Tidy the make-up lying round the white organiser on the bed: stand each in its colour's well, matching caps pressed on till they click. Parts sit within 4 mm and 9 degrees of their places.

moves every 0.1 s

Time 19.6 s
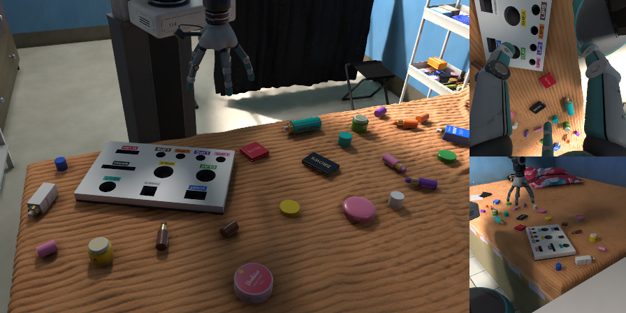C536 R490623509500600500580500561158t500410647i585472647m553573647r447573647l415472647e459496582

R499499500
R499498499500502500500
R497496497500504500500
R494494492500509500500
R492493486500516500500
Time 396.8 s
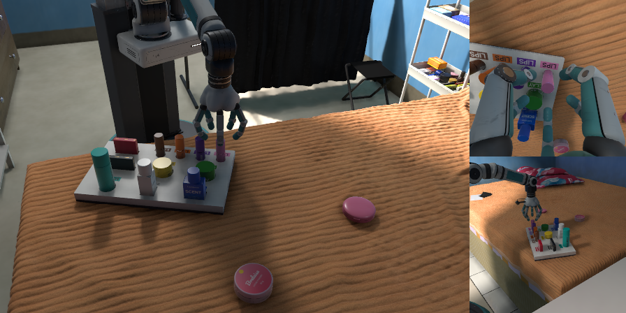C536 R491658492500600500560500420072t500457646i542487647m526535646r474536647l458487647e451567582

hold
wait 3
Rt500501500i498500500m499499500r501499500l502500500
Rt500504500i495501500m497496500r503496500l505501500
Rt500508500i492502500m495493500r505493500l508502500
Rt500510500i490503500m494491500r506491500l510503500
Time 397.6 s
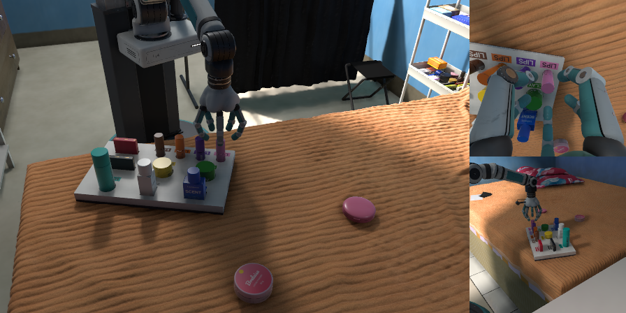C536 R491658492500600500561500420061t500462646i537488647m523531647r478531647l463488647e451567582

Rt500511500i489504500m493491500r507490500l511504500
Rt500503499i494502498m496495498r503495498l506502498
Rt500513495i480506492m488484492r512484492l519507492
Rt500501500i499500500m499499500r501499500l501500500
Rt500501502i500500502m500500502r500500502l500500502
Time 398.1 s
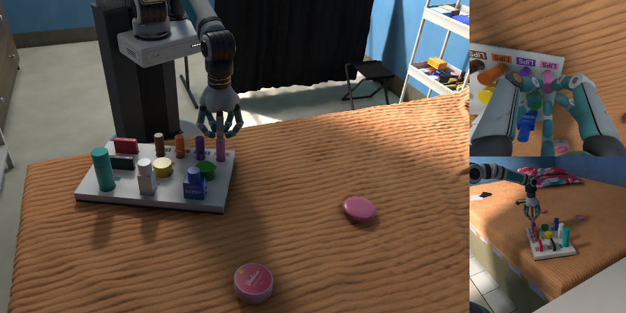C536 R491658492500600500561500420033t500474644i522492644m514519644r486519644l478493644e451567582

Rt500499501i500500501m500500501r500500501l500500501
Rt500514494i481506491m489484491r511484491l519506491
Rt500500501i501500500m501501500r500501500l499500500
Rt500505498i494502497m496495497r504494497l506502497
Rt500492504i512496506m507510506r493510506l488496506
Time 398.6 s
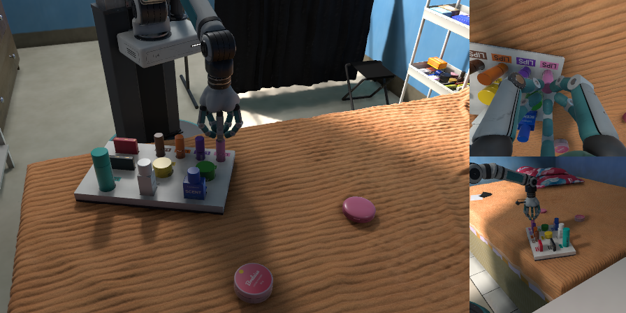C536 R491658492500600500561500420025t500477644i518494643m511515642r489515643l482494643e451567582

hold
hold
R500503500
R500508500500499500500
R499511500
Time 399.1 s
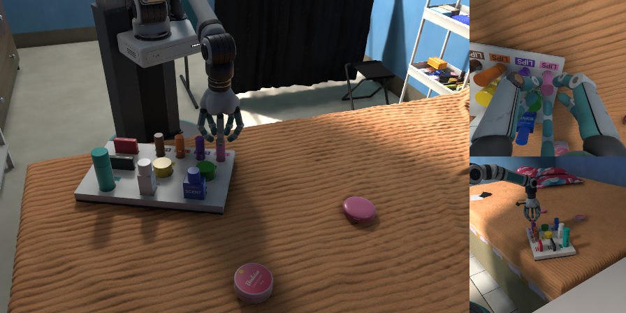C536 R492660492500600500561500421039t500472647i526491647m516522647r484522647l474492647e452567581

R499512501
R499510501
R499507501
R499503501
hold
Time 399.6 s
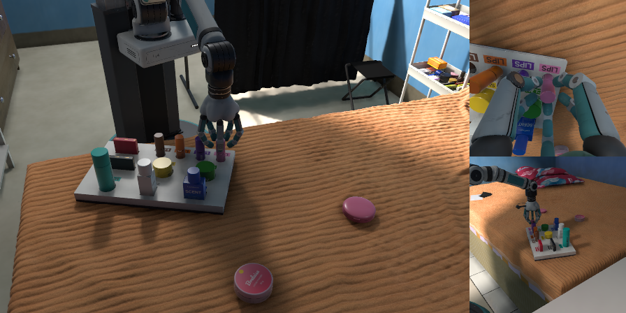C536 R491665492500600500561500421039t500472647i526491647m516522647r484522647l474491647e452569580

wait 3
Rt500504500i496502500m498497500r502497500l504501500
Rt500507500i493503500m496494500r504494500l507502500
Rt500510500i494502500m494492500r503495500l510503500
Rt500505500i494502500m497495500r504495500l506502500
Rt500505500i494502500m497495500r504495500l505502500
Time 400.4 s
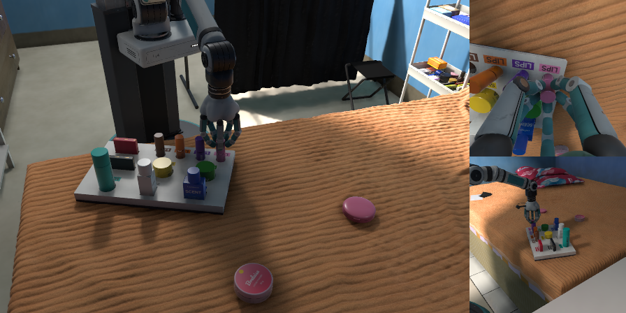C536 R491665492500600500561500421025t500480647i519494647m512516647r488517647l481494648e452569580

Rt500506496i489503494m494491494r507491494l510503494
Rt500514491i480506487m487483486r512483487l520507486
Rt500517489i477508483m484480483r514480483l524508483
R500502500i478508485m485481485r513482486
R500506500t500521487i472510479m482476479r517476479l530509478
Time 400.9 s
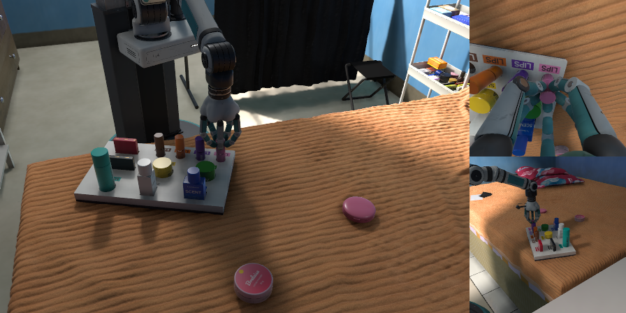C536 R491665492500600500561500421020t500482645i517494646m510515646r489514646l483495646e452569580

R499508501t500523485i470511476m481473476r519474476l532510475
R499512501i469511476m481473475
R499513501i469512476m481472475r519473476l533510475
Rt500524484i468511474m480472474r520472474l534510473
R499509502t500525483i467512473m479471473r521472473l535510472
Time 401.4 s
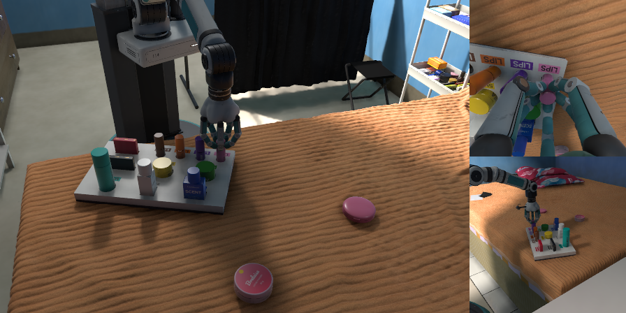C536 R492666492500600500561499421019t500483645i516494645m510514645r490514645l483495645e452570580

R499503502i466512472m479471472
R499496501r521471472
R499491501
R499488501
hold
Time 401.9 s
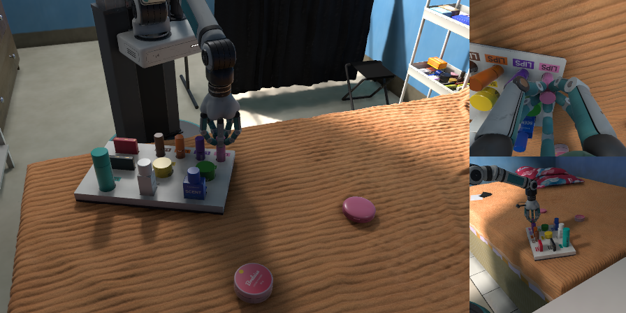C536 R491663492500600500561500421019t500483645i516494645m510514645r490514645l483495645e452569581

hold
hold
R499501501
R499504501
R499506500
R499506500
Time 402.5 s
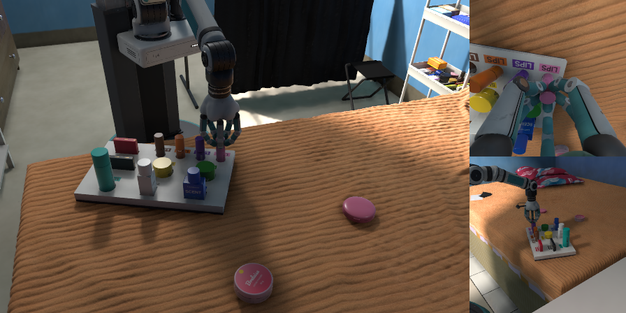C536 R491665492500600500561500421019t500483645i516494645m510514645r490514645l483495645e452569580

hold
hold
R500499501
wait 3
Rt500513492i481507488m488484488r512484488l520506488
Rt500501500i499500500m500499500r500499500l501500500
Rt500499500i501500500m500501500r500501500l499500500
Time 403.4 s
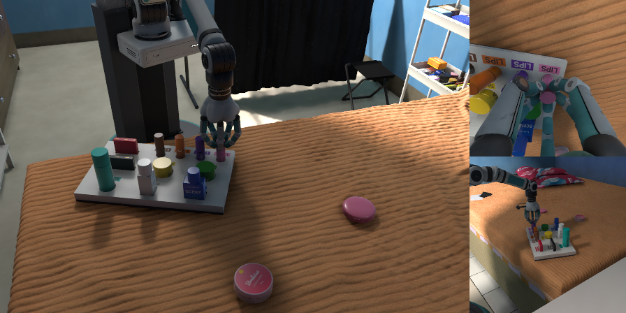C536 R491665492500600500561500421022t500481646i517493646m511516646r489515646l482495646e452569580

hold
Rt500500499i500500499m500500499r500500499l500500499
Rt500499499i500500499m500500499l500500499
Rt500497499i502499499m501502499r498502499l498499499
Rt500497500i503499500m501502500l497499500
Rm501502500
Ri503499501m501502501r499502501
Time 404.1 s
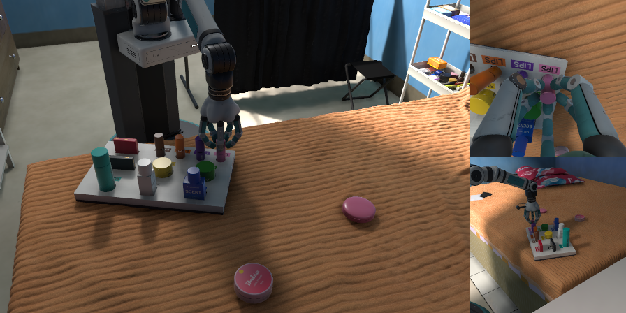C536 R491666492500600500561500421029t500478645i521492645m512518645r487518645l478494646e452569580

R499496500t500498501m502502501r499502501l498499501
R499491500i502500501
R499483501t500498501i502500501r499501501
R498474501r499501501
R492472501500503500500
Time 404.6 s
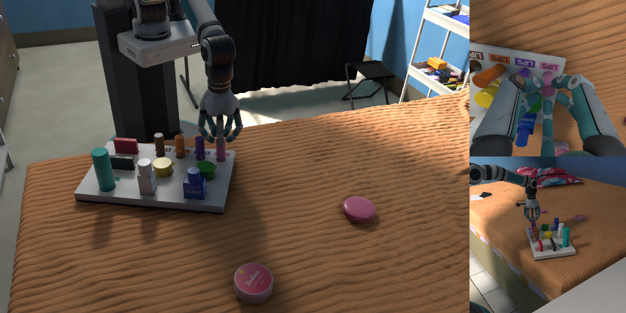C536 R491659492500600500561500421033t500476646i523492646m514520646r486520646l477493646e451567582

R481478502500506500500l499499500
R473490503500508500500
R469502504500509500500
R473510504500508500500t500499500
R484511503500505500500
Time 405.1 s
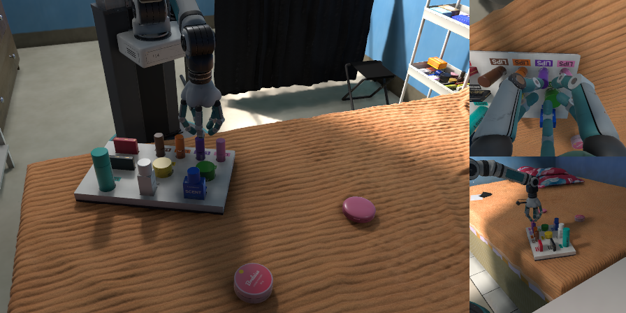C536 R478655494500600500550500413034t500475646i524492647m514520646r485520647l476492646e445560585

R493508502
R498503501
hold
hold
hold
R500503501t500498500i503500500m502502500r498502500l498499500
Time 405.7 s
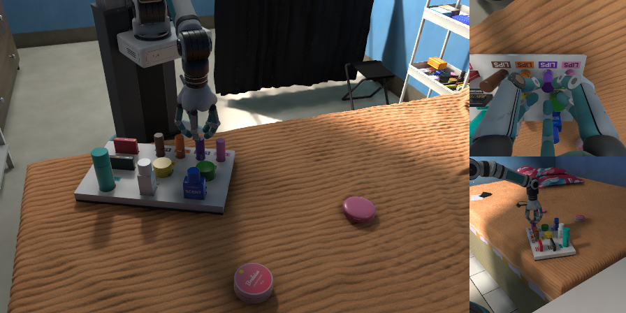C536 R476658494500600500548500412034t500474646i524492647m514520646r485520647l476492646e444560584

R500507502
R500510502
R500511501
R500510501
R500507501
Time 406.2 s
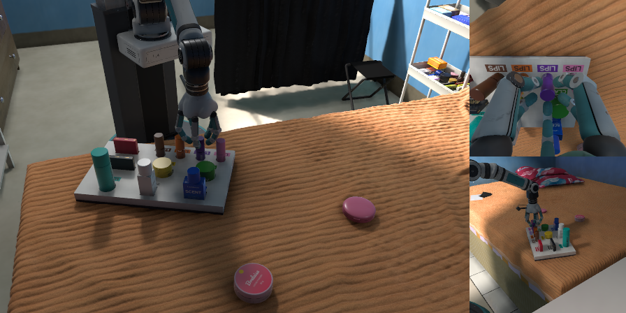C536 R477664494500600500548500412039t500473646i526492647m516522646r484522647l474491646e445562583

R499503500499501500500
R499500500
R500498501500500500500
R500499501
Rt500501500i498500500m500499500r501499500l501501500
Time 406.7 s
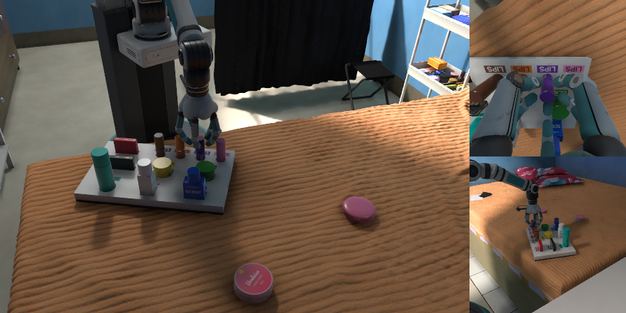C536 R477665494500600500547500412039t500473646i526492647m516522646r484522647l474491646e445562583

Rt500505500i495501500m497497500r503496500l505502500
Rt500508500i492502500m495494500r505493500l508503500
Rt500508500i495501500m495494500r505494500
Rt500507496i488504494m493491495r507490494l511504494
Rt500500501i499501500m500499500r501499500l501500500
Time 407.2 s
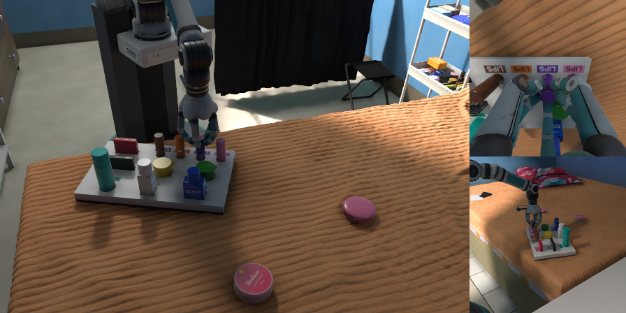C536 R477665494500600500548500412023t500481645i518494645m511516645r489515646l482494645e445562583

Rt500501499i498501499m499498499r502497498l502501499
Rt500514494i483506491m489485491r512484490l518506491
Rt500525484i468510476m480473476r520472475l533511476
Rt500529479i462512467m477468468r524468467l538512467
Rt500528480i463511469m477470469r523469469l535512469
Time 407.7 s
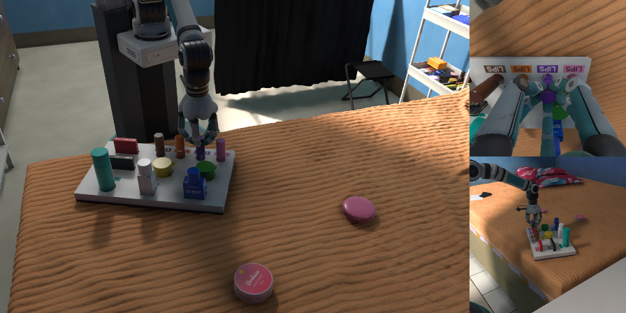C536 R477665494500600500548500412019t500483645i518495645m511514645r490514645l484495645e445562583

R499503500t500526481i464510470m477471470r522470470l534511471
R499507500t500526482r522471471l533511472
R500510501
R500513502m477470470r523471470l534511471
R499512502t500526481i464511469m477470469r523470469l535511470
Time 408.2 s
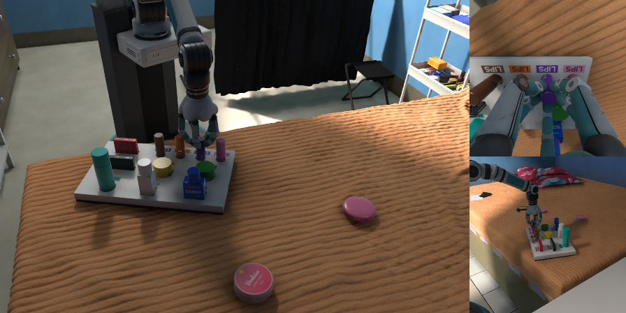C536 R477666494500600499547499412019t500483645i518495645m511514645r489514645l484495644e445563582

R499511501
R499506501
R499499502
R499493502t500527481i463511469m477469468r523469468l535511469
R499489502
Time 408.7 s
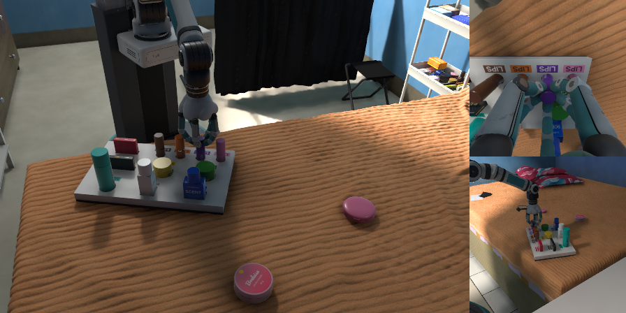C536 R477664494500600500548500412019t500483644i518496645m511514645r489514645l484495644e445562583

R499490501
R499495501
hold
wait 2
R500502500
R500504500
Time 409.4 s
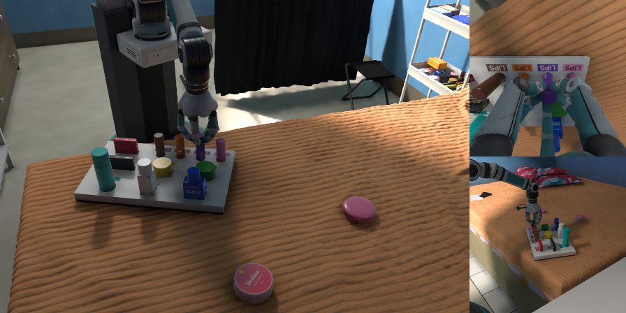C536 R477663494500600500548500412019t500483645i518496645m511514645r489513645l484495644e445562583

R500506501
R499505501
R499503501
hold
hold
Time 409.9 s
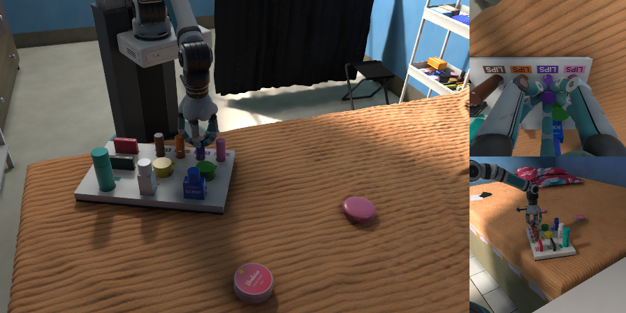C536 R477665494500600500548500412019t500483645i518496645m511514645r489513645l484495644e445562583

Rt500521486i470508478m482475478r519475478l528510478
Rt500508496i489503494m493490494r507491494l511504494
Rt500499500i500500501m500500501r500500501l500500501
Ri501500500m500501500r499500500l500499500
Rt500500499r500500499l500500499
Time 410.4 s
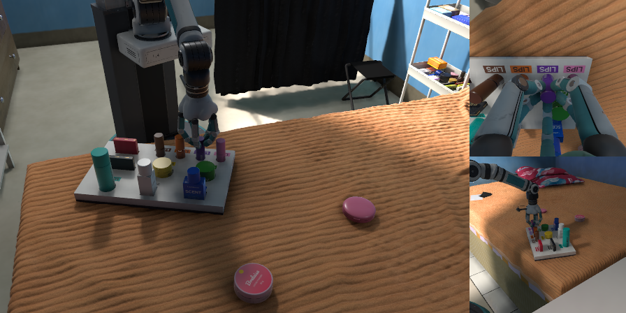C536 R477665494500600500547500412024t500481645i520495646m512516646r488515646l482494646e445562583

Rt500500499i500500499m500500499r500500499l500500499
Rt500498499i502500499m501502499r499502499l498500499
Rt500497499i503499499m502502499r498502499l497499499
Rm502502499
Rt500499500m501502500r498502500l498499500
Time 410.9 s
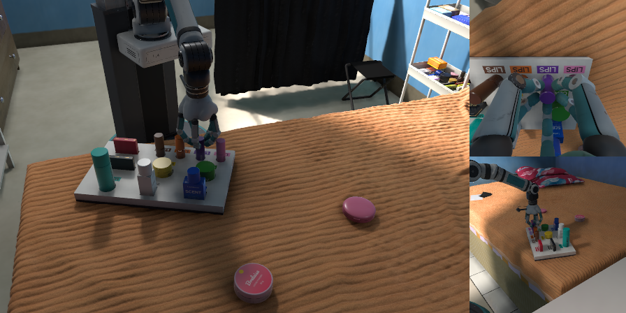C536 R477665494500600500548500412029t500478644i522494645m514518645r486517645l480493644e445562583

R500498500t500498501i501499501m501502501r499503501l497499501
R500493500t500498502i501499502m501502502l497499502
R499487501t500497502i502498502l497499502
R498479501m501501501r499502501
R496473500
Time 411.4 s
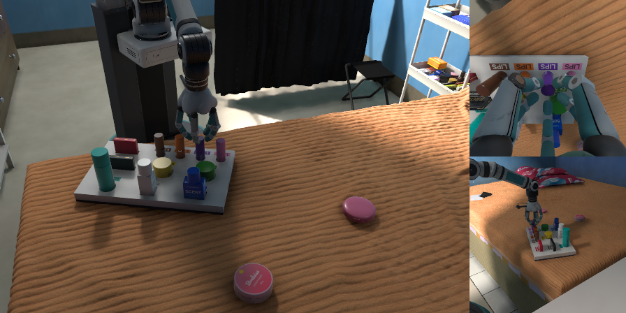C536 R476659494500600500548500412035t500475646i524492647m515520647r485520646l476492646e445560584

R487475501l499500500
R477482503
R469496504
R469507504
R478511504
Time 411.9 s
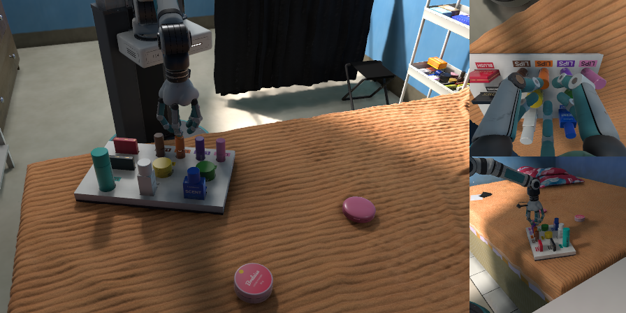C536 R463655496500600500548500412035t500475646i524492647m515520647r485521646l476492646e439555587

R489509503
R496506502
hold
hold
hold
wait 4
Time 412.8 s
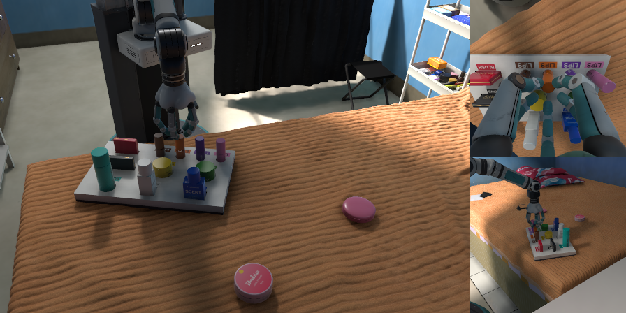C536 R462658496500600500548500412035t500475646i524492647m515520647r485521646l476492646e438555587

R500502501t500498500i502499500m501502500r499502500l498499500
R500507501
R500511501t500498500
R500512500i501500500
R500510500
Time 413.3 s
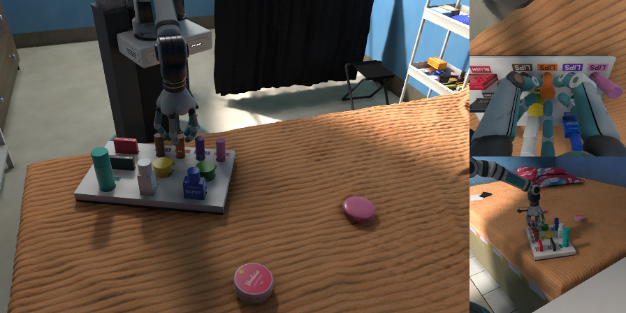C536 R462663496500600500548500412039t500472646i526491647m516522647r484523646l474491646e438557586

R499507501
R499503501
hold
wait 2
Rt500503500i497501500m498497500r501498500l503501500
Rt500506500i493502500m496494500r503495500l506502500
